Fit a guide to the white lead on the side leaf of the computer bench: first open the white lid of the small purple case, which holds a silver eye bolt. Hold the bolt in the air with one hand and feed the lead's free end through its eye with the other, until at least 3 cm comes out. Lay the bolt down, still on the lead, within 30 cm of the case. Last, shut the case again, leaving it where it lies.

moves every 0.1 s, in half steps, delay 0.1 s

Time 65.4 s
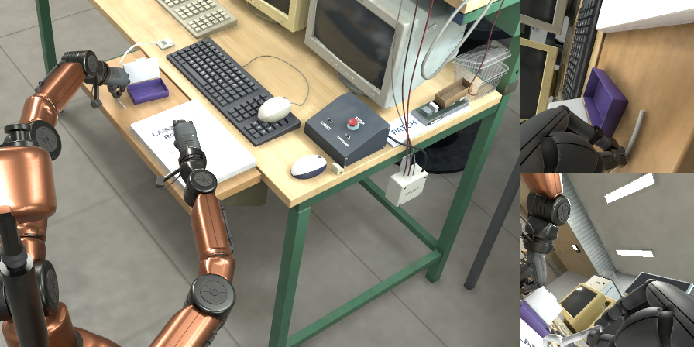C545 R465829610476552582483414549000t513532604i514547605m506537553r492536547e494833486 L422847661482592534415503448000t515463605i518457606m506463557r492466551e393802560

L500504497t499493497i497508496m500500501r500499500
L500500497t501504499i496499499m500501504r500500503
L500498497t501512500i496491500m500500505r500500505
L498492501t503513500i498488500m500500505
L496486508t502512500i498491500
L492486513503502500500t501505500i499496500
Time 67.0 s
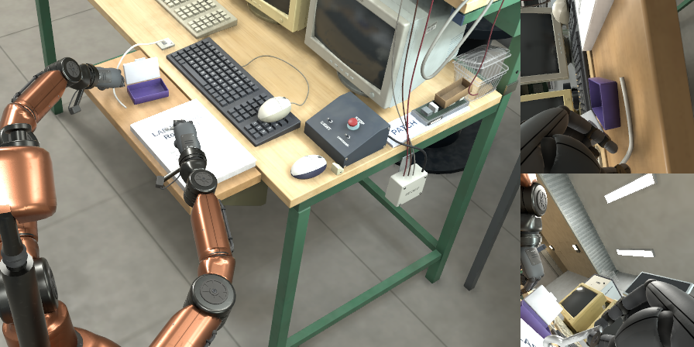C545 R465829610476552582483414549000t513531604i514547605m506537553r492536547e494833486 L419845667495572569401507485007t513475604i513447605m505463563r492466555e380807559

hold
hold
L501504504
L500508510
L499512513
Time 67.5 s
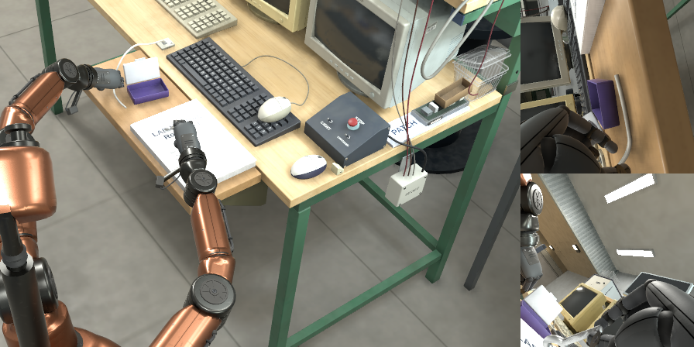C545 R465829610476552582483414549000t513531604i514547605m506537553r492536547e494833486 L418845668497570571401508488007t513475604i513447605m505463563r492466555e380809560

L498510511
L502506506
hold
hold
hold
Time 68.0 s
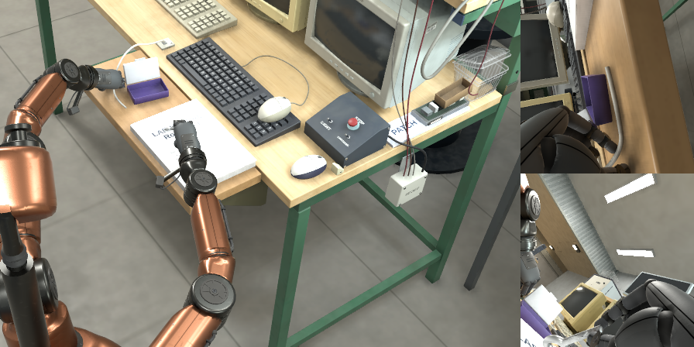C545 R465829610476552582483414549000t513531604i514547605m506537553r492536547e494833486 L419847670497571571401507488007t513475604i513447605m505463563r492466555e384813561

hold
Lt500496500i500504500
hold
Li500505500
Lt500497500i500504500
Lt500497500
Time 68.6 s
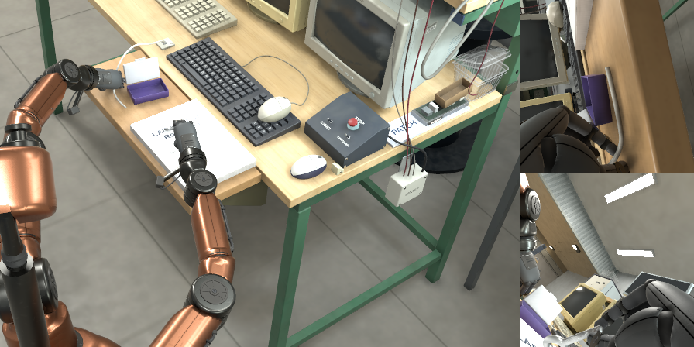C545 R465829610476552582483414549000t513531604i514547605m506537553r492536547e494833486 L419847670497571571401507488002t513471604i513450605m505463563r492466555e384813561

Li501504499m500500499
Li500501500m499500500
Lt500498499i501505498m500500499
Lt500493498i501509497m500500498r500500498
Lt501491497i502511496m500500497
Lr500500497
Lm500500497
Lr500500498
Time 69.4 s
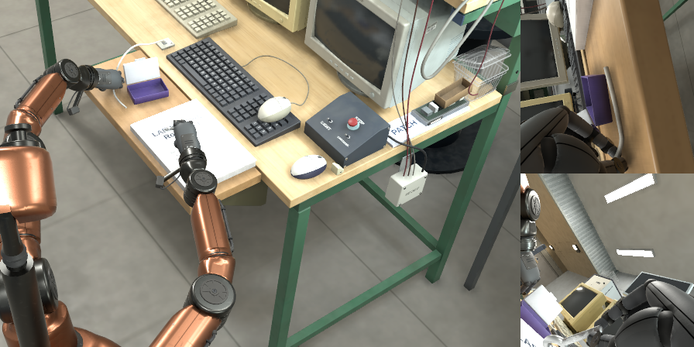C545 R465829610476552582483414549000t513531604i514547605m506537553r492536547e494833486 L419847670497571571401507488000t514468604i514455605m505463559r492466553e384813561

Lm500500497r500500498
Lr500500498
L499496498m500500497r500500498
L498486497500502500500r500500498
L499476496m500500498r500499498
L502470496500504500500m500499498
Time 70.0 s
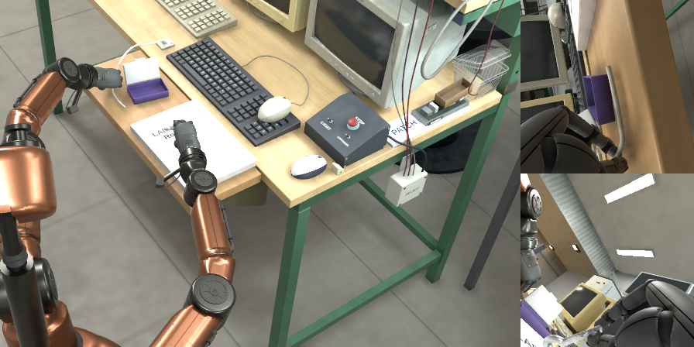C545 R465829610476552582483414549000t513531604i514547605m506537553r492536547e494833486 L418846670497571571401507489000t514468604i514455605m505463555r492466549e384812561

L502466496r500499499
L503456498500496500500r500499499
L506446498500490500500
L512440499500488500500
L517440500500486500500
